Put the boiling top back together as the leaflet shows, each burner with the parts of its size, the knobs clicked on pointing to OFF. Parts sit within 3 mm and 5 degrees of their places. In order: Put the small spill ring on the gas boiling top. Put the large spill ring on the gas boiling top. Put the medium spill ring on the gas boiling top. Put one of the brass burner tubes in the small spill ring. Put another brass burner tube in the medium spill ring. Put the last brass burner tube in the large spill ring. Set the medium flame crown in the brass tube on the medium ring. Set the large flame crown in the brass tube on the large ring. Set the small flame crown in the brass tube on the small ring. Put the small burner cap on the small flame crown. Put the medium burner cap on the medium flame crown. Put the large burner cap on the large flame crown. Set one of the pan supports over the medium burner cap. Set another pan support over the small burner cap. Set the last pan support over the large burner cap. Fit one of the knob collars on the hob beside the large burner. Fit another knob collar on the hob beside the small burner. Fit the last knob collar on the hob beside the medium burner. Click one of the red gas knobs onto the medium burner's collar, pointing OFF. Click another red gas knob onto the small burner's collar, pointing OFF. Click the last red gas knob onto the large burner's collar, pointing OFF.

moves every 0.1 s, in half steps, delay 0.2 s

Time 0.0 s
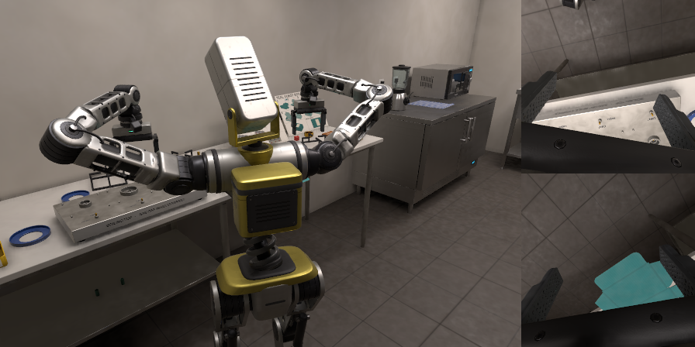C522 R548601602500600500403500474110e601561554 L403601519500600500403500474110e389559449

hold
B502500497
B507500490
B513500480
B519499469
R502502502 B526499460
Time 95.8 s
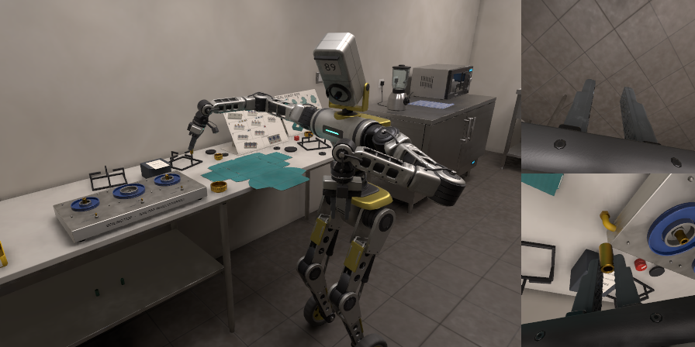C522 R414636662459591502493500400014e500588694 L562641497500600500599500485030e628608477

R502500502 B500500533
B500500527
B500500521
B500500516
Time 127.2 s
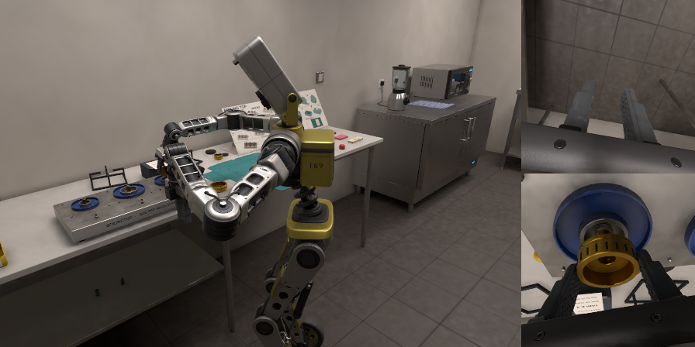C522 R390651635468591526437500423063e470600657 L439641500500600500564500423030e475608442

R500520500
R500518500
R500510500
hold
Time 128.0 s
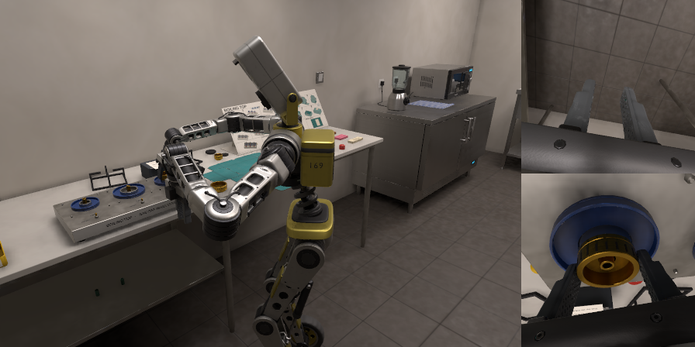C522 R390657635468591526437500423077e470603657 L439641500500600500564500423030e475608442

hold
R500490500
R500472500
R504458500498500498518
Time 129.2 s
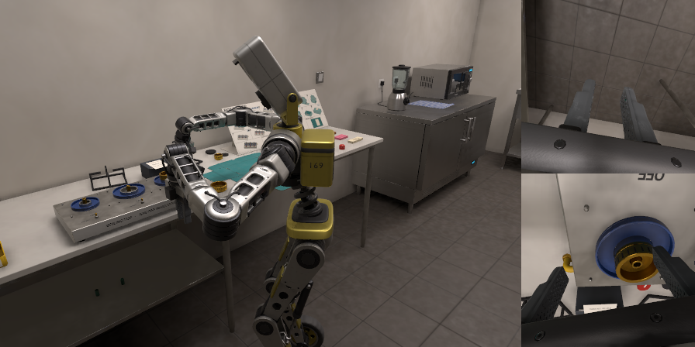C522 R408649636475595517445500417096e479599667 L439641500500600500564500423030e475608442

R600526505490484480500
R600526505492484480500
R600528505492484480500
R590528505492484482500
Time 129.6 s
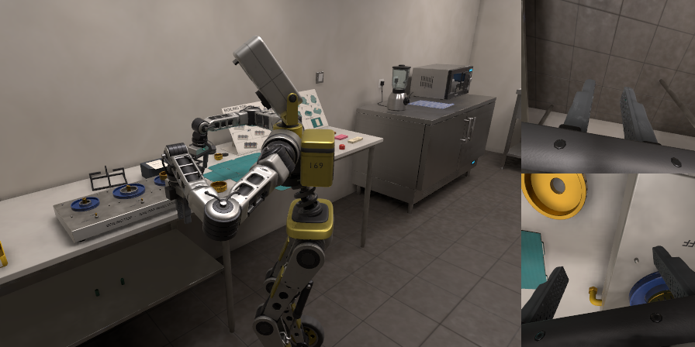C522 R433655637488599506457500410096e495601680 L439641500500600500564500423030e475608442

R574530502494488486500
R552532500496492490500
R530530500498496492500
R512520502498498496500
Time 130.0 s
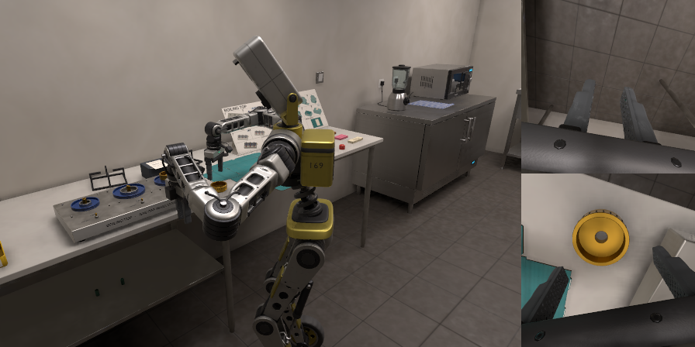C522 R449661637498600501466500406096e504603684 L439641500500600500564500423030e475608442

hold
R500502500
hold
R500500500
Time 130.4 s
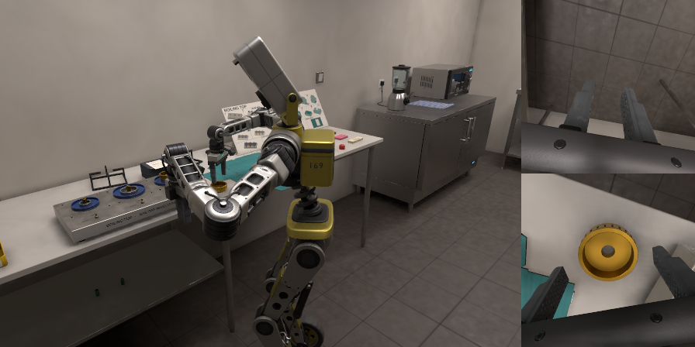C522 R451664637500600500467500406096e505604685 L439641500500600500564500423030e475608442

R498508502500496500500
R496524504500488500500
R494536504500486500500
R494542502500490500500
R498538500
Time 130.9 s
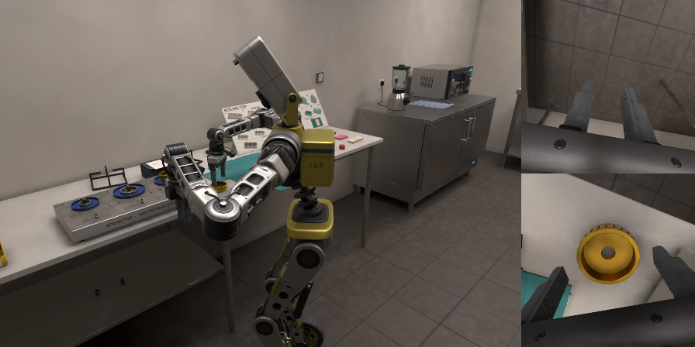C522 R450668638500600500473500404096e505606684 L439641500500600500564500423030e475608442

R500530500
R500518500e496500498
R500508500
hold
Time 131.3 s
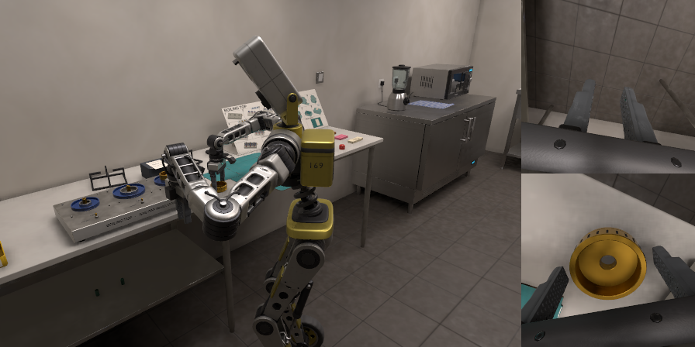C522 R450675638500600500475500403096e504608684 L439641500500600500564500423030e475608442

hold
R500500500500500500460
R500500500500500500460
R500500500500500500460
R500500500500500500490
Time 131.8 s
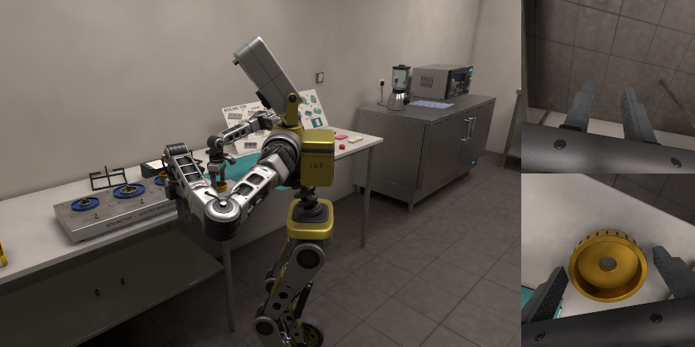C522 R449675638500600500475500403079e504608684 L439641500500600500564500423030e475608442

R500500500500500500490
R500500500500500500490
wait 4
R496480498
R492456496
R478432490
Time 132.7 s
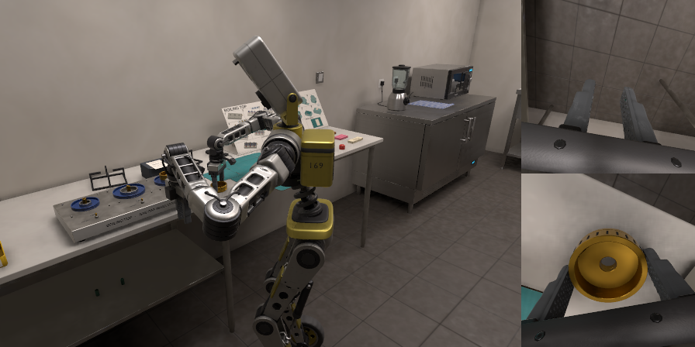C522 R449674638500600500475500403077e504607684 L439641500500600500564500423030e475608442

R464420484
R456424478
R450436476
R438444472
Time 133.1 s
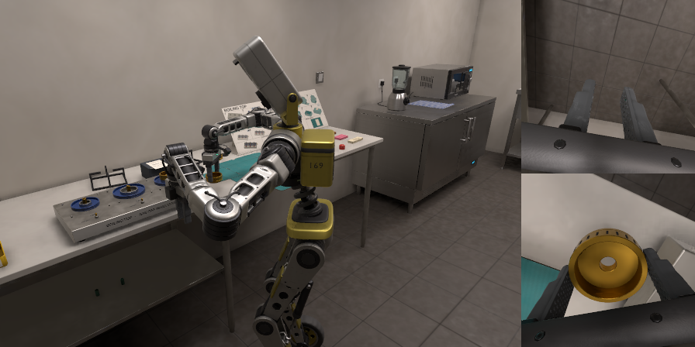C522 R442658635500600500475500403077e498603681 L439641500500600500564500423030e475608442

R424446466
R420450462
R422452464
R430456468
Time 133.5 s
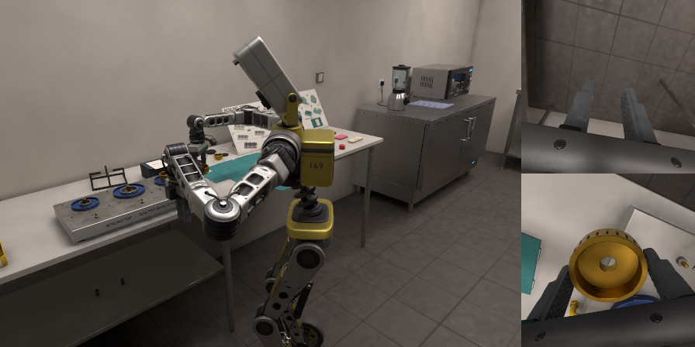C522 R427647628501600500475500403077e483599672 L439641500500600500564500423030e475608442

R442462474
R458474482
R472482488
R488490494
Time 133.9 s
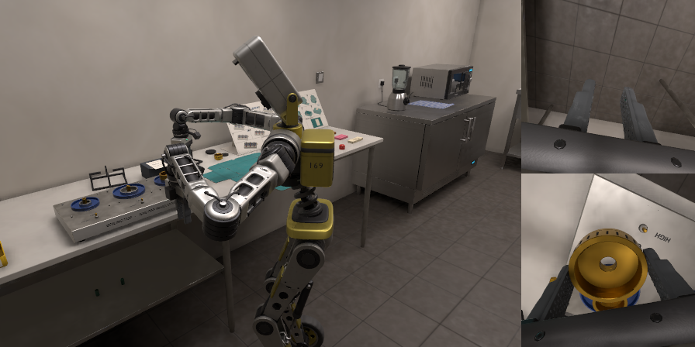C522 R415639622500600500475500403077e475595663 L439641500500600500564500423030e475608442

R498496498
hold
hold
B504500500
B515500498
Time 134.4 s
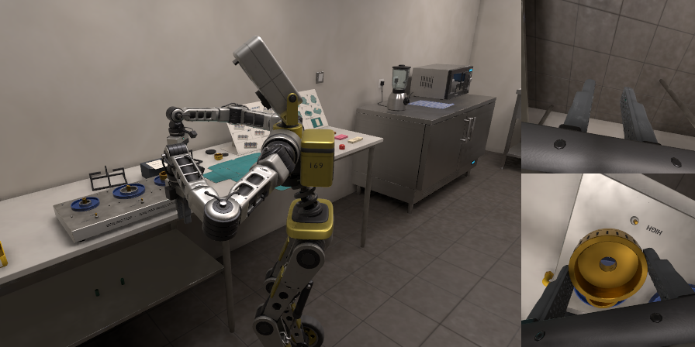C522 R412638621500600500475500403077e472594659 L439641500500600500564500423030e475608442

B530500495
B544500493
B553500492
B555499492
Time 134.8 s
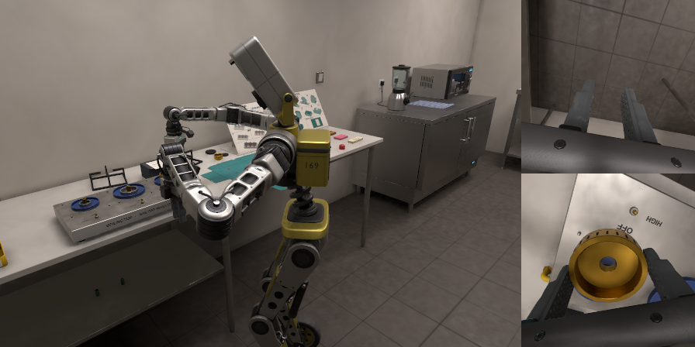C522 R407638623499600500474500403077e467594661 L433641502500600500564500423030e468608443

B550499493
B541500494
B529500495
B513500498
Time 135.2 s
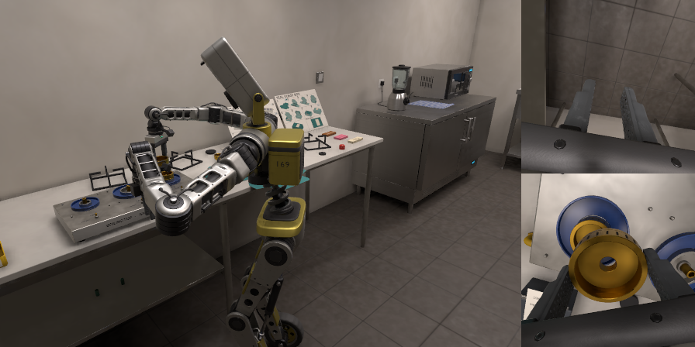C522 R382638632500600500472500404077e442594669 L405641510500600500562500421030e438608451

B502500508
B498500525
R500496496 B498500542
L498502498 B500500552
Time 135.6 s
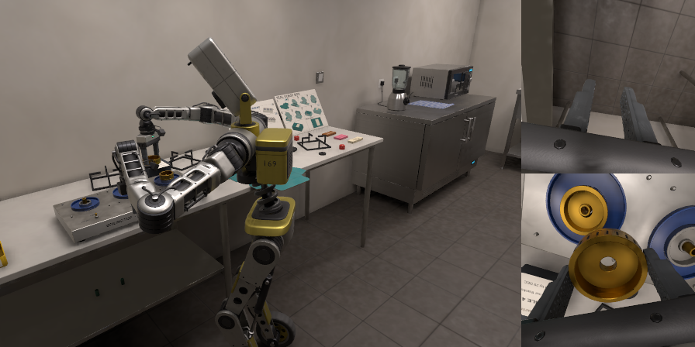C522 R377638633500600500472500404077e438594669 L400641511500600500562500421030e435608451

L502500498 B501500554
B501500548
B500500535
L500500500 B500500516
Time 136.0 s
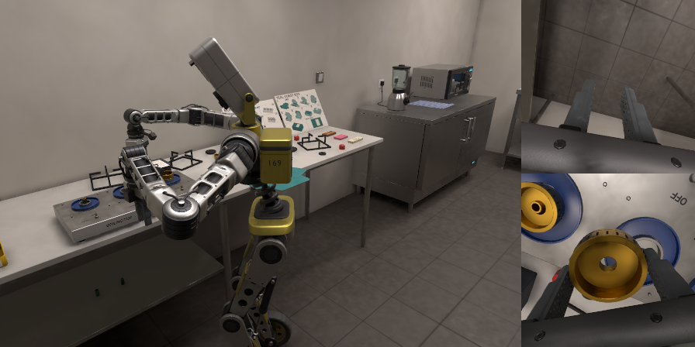C522 R369638614500600500486500401077e424594659 L410641497500600500573500431030e453608443

R500498504 L498500502
R500498504
hold
hold
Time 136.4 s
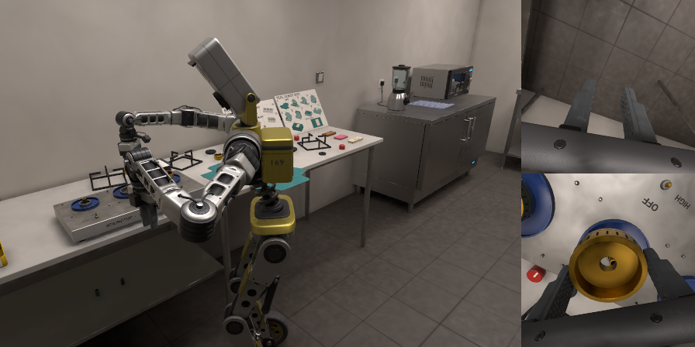C522 R366638606500600500493500400077e418594654 L414641491500600500577500436030e461608441

R484508500
R468518502
R462526502
R462530500
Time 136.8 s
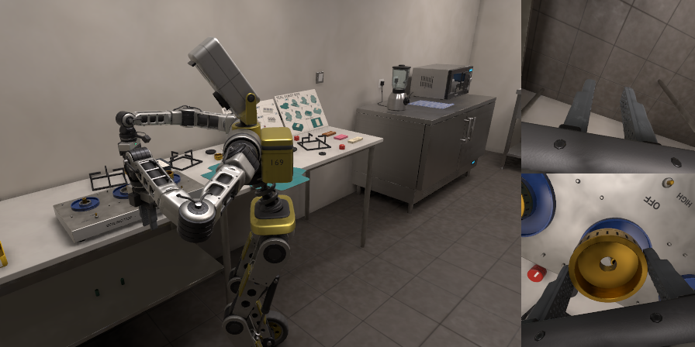C522 R364640606500600500493500400077e417595652 L414641492500600500577500436030e461608441

R474526500
R486518500
R496508500
R500502500
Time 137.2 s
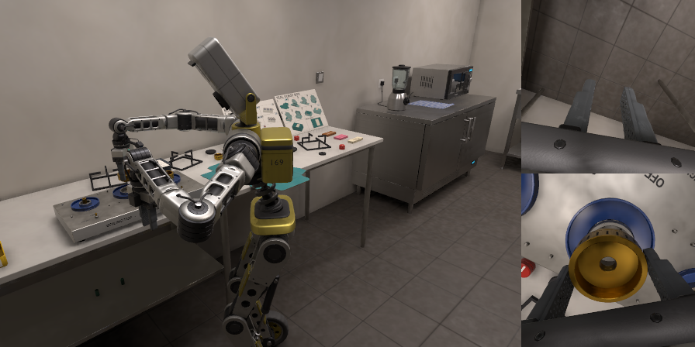C522 R357646606500600500493500400077e415597648 L414641491500600500577500436030e461608441

hold
hold
R500514498
R500530498
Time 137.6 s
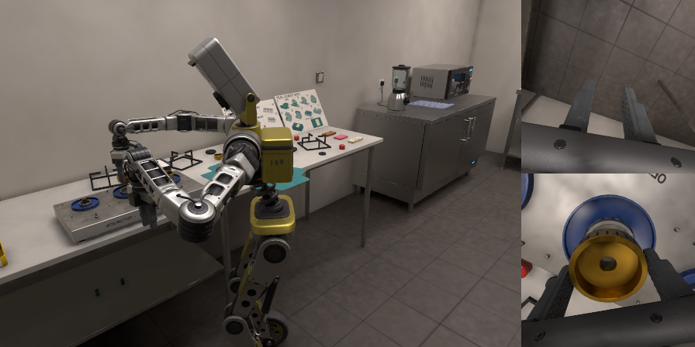C522 R357647606500600500493500400077e415598648 L414641491500600500577500436030e461608441

R500530498
R500522498
R500518498
R500518500
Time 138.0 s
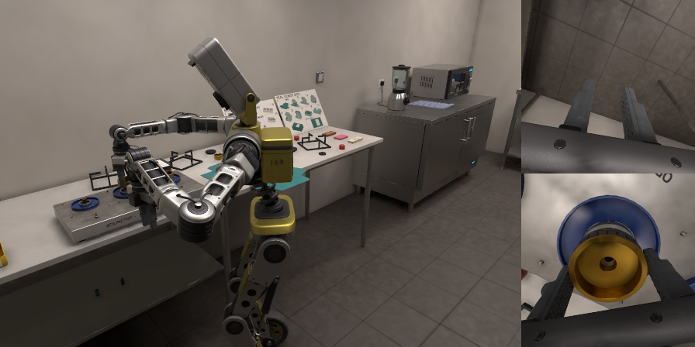C522 R356653606500600500493500400077e415601647 L414641492500600500577500436030e461608441

R500520500
R500518500
R500508500
hold
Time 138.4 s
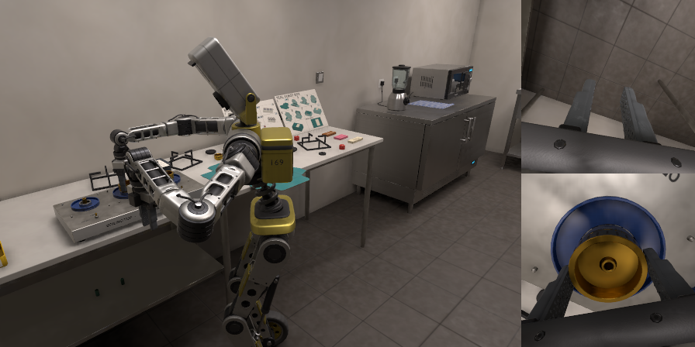C522 R356658606500600500493500400077e415603647 L414641492500600500577500436030e461608441

hold
hold
R500502500500500500515
hold
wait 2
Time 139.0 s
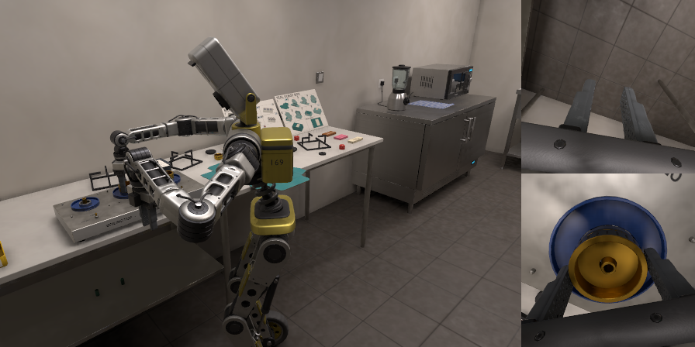C522 R356658606500600500493500400092e415603647 L414641491500600500577500436030e461608441

R502496500
R502478500
R502460504500502500476
R514458526500506500500
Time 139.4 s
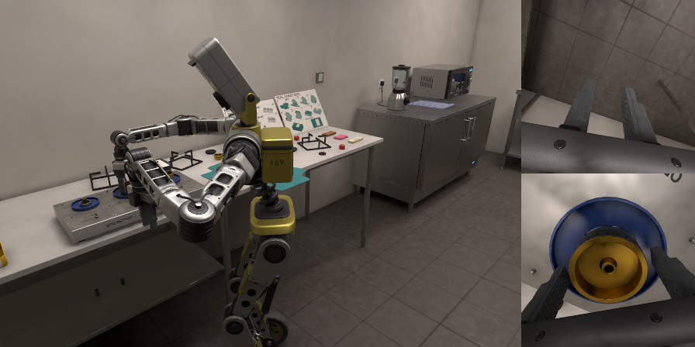C522 R357656606500600500493500400092e415602647 L414641491500600500577500436030e461608441

R530466552500512500500
R544478576500518500500
R551492590500522500500
R553500594500524500500
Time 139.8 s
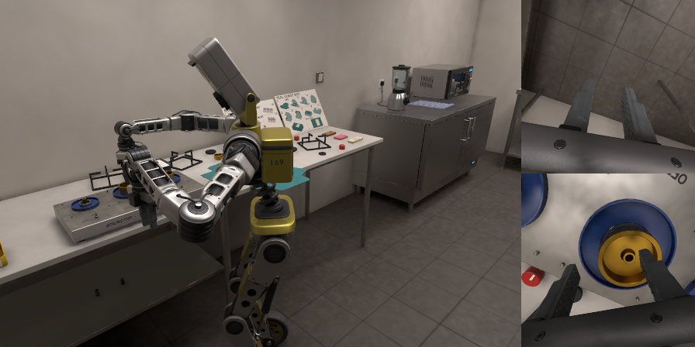C522 R363649616499600500484500401068e421599659 L414641491500600500577500436030e461608441

R553504594500524498500
R555506594500524498500
R555508592500524498500
R553508592500522500500
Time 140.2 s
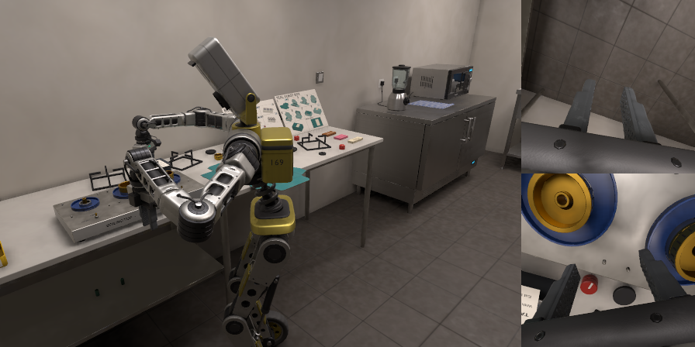C522 R373649634499600500468500405068e431600673 L414641491500600500577500436030e461608441

R553508594500522500500
R555508594500524498500
R553508594500524498500
R553508594500524500500
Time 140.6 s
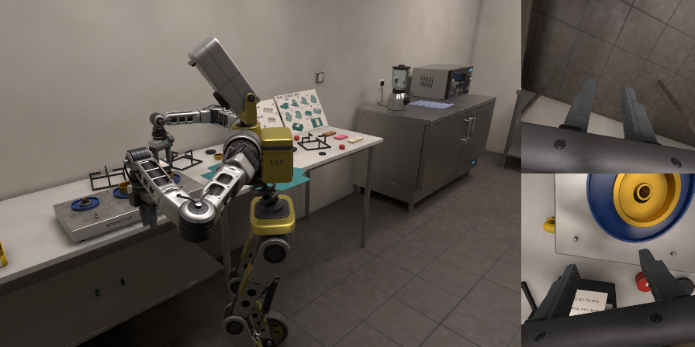C522 R387651658499600500450500414068e452600688 L414641491500600500577500436030e461608441

R553508594500522500500
R555508594500522498500
R555508594500524498500
R553508594500524500500
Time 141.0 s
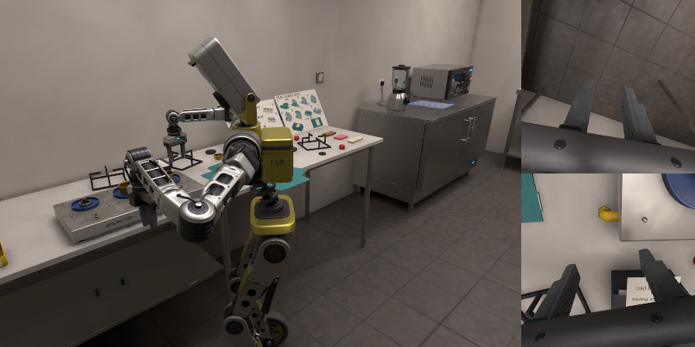C522 R397653676499600500437499422068e465600693 L414641491500600500577500436030e461608441

R553508594500524500500
R553508594502522500500
R553508594502522500500
R555508594500524500500
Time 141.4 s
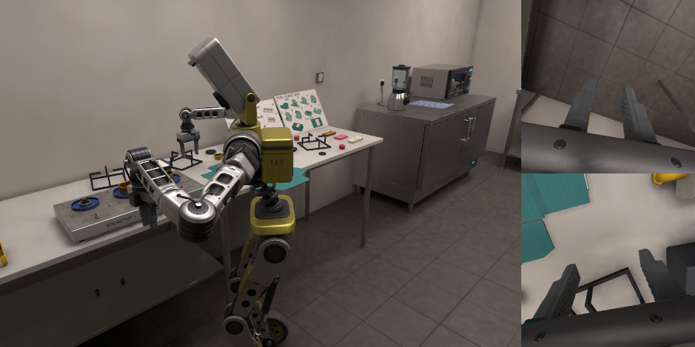C522 R411655700499600500423499437068e483598696 L414641491500600500577500436030e461608441

R553508594500524500500
R553508592500524498500e524500500
R555508592500524498500e516502500
R553508594502522500500e510502502
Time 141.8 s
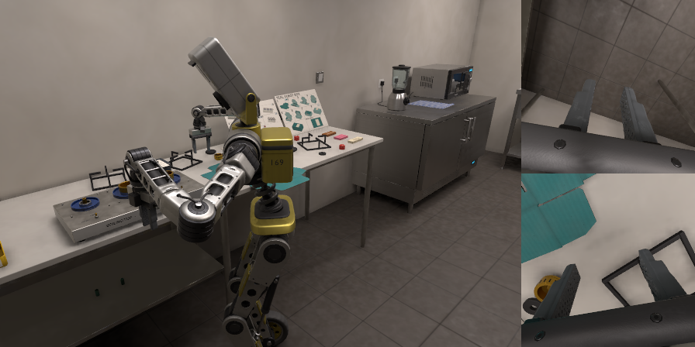C522 R423657721500600499412500452068e490596696 L414641491500600500577500436030e461608441

R553510592502522500500e500502500
R548516582502520500500
R538522566502516500500
R524524542500510500500
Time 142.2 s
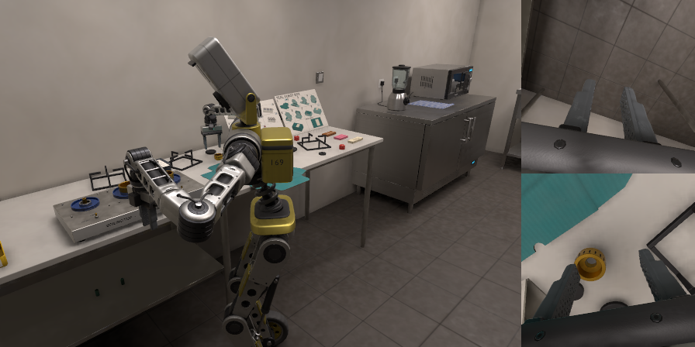C522 R433659739500600500406500466068e491597696 L414641492500600500577500436030e461608441

R512524522500506500500
R504514510
R500504502
hold
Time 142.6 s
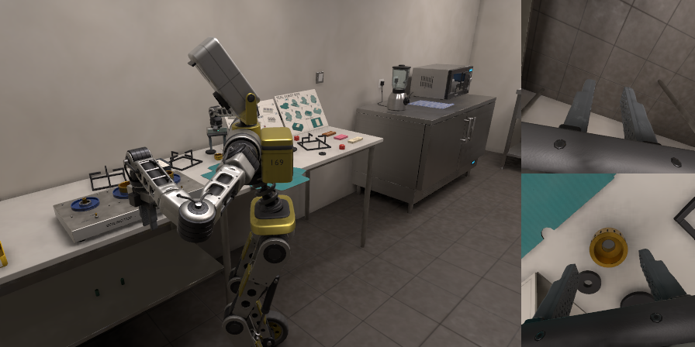C522 R438664748500600500404500473068e487598696 L414641491500600500577500436030e461608441

hold
R498520496
R498538492
R498544494
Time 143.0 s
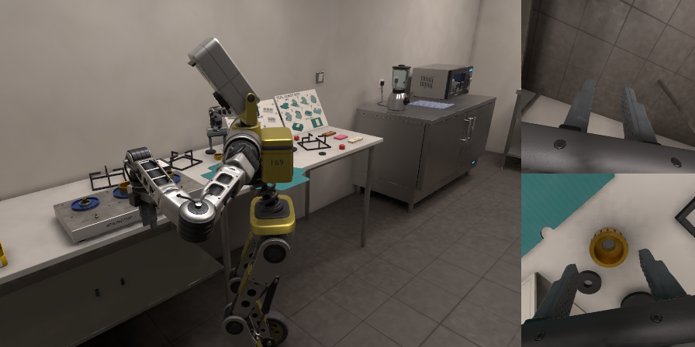C522 R438664747500600500404500473068e488598696 L414641491500600500577500436030e461608441

R500538498
R502530500
R500522500
R500512500
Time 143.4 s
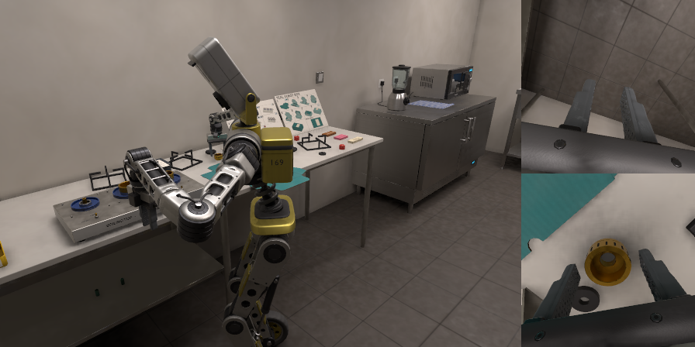C522 R438674746500600500404500473068e486598696 L414641491500600500577500436030e461608441

hold
hold
R500500500500500500460
R500500500500500500460
R500500500500500500460
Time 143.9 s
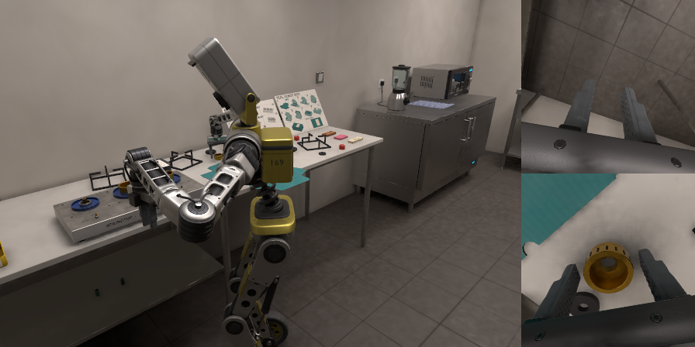C522 R438675746500600500404500473068e485599696 L414641491500600500577500436030e461608441

R500500500500500500490
R500500500500500500490
R500500500500500500490
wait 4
R492482492
R484464482
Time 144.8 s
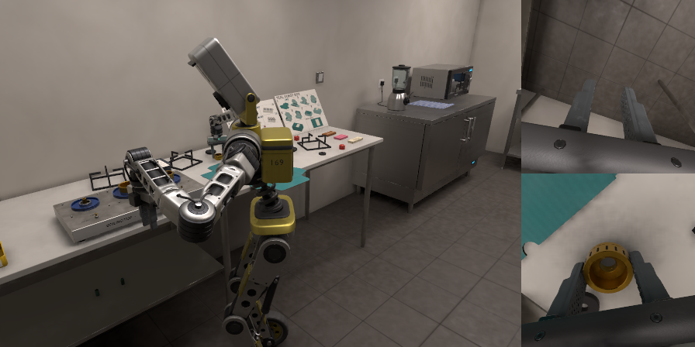C522 R438675746500600500404500473049e485599696 L414641491500600500577500436030e461608441

R468452462
R452448444
R440450434
R438454430
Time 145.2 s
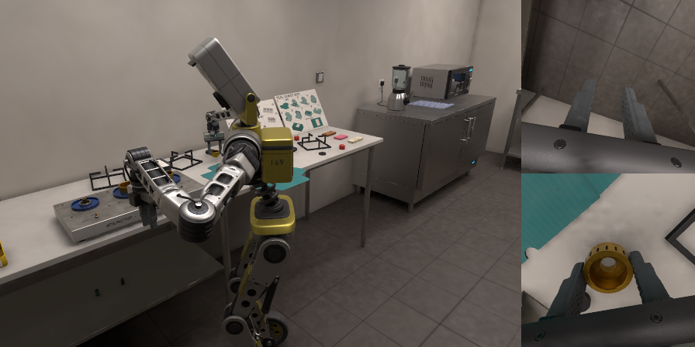C522 R433667740500600500404500473049e488598696 L414641492500600500577500436030e461608441

R438456430
R438458428
R436462428
R434464426
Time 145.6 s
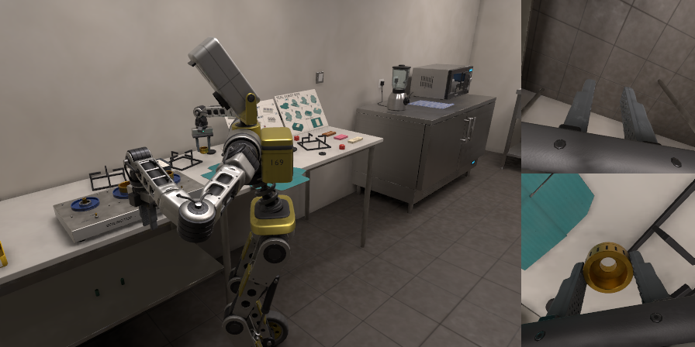C522 R417656723500600500404500473049e485597696 L414641492500600500577500436030e461608441

R434468426
R436470426
R434470426e444496492 Le500502500
R434470426
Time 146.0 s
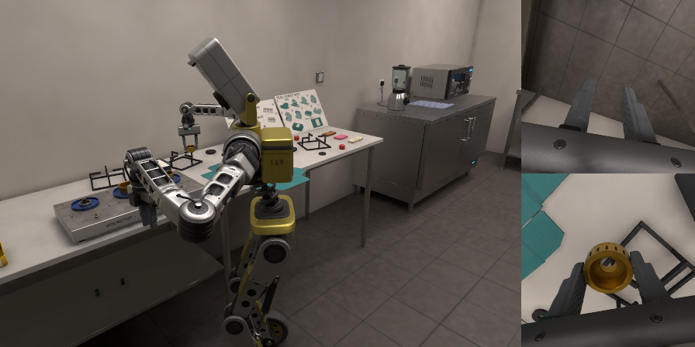C522 R403649706500600500404500473049e474599695 L414641492500600500577500436030e461608441

R434468426
R438470426
R444474434
R452478446
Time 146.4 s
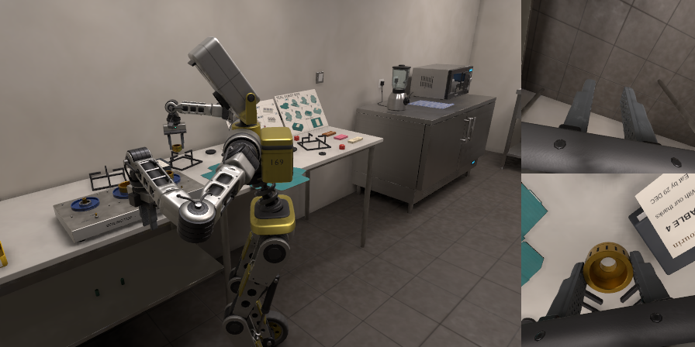C522 R390643692500600500404500473049e464598693 L414641491500600500577500436030e461609441

R466484462
R478490476
R490494488
hold
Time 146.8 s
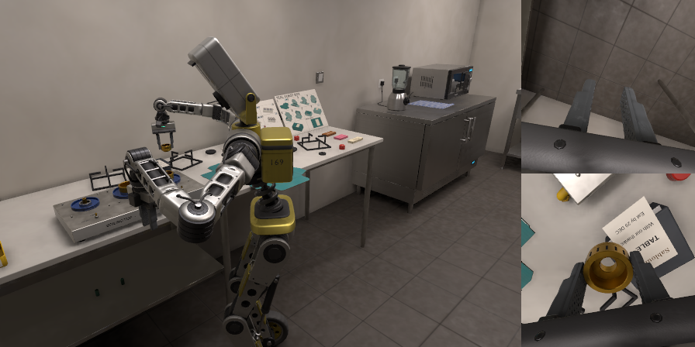C522 R381638680500600500404500473049e451597688 L414641491500600500577500436030e461609441

hold
hold
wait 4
B500500503
B500500511
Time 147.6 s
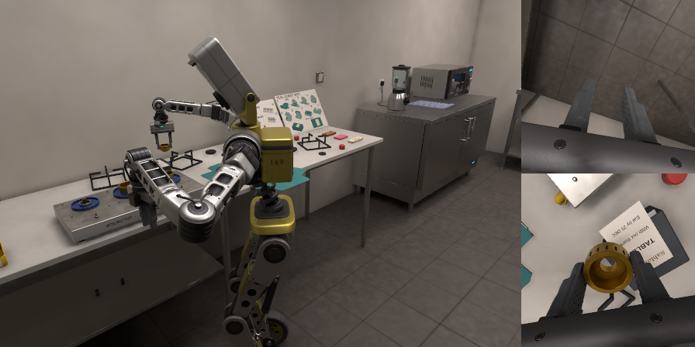C522 R380638680500600500404500473049e451596688 L414641491500600500577500436030e461609441

R500500500 B500500523
B500500535
L502500498 B500500546
R500498498 B500500556
